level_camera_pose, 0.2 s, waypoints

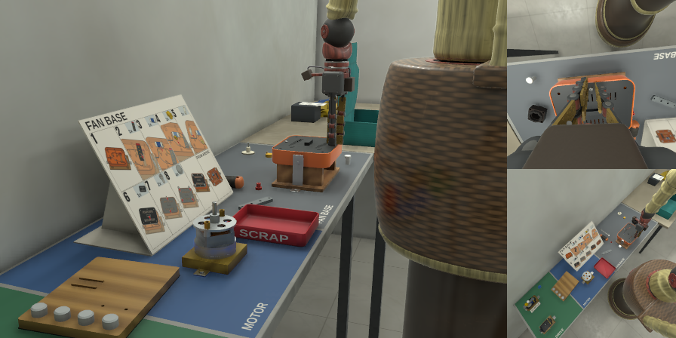R 217 292 1353, 1 100 0, -40 0 -92, 15. Base. Camera 414, 0 27 96, 100 0 0
R554573588501600500460500408015 B500500500

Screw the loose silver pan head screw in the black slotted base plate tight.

R554573589500600500507500400015
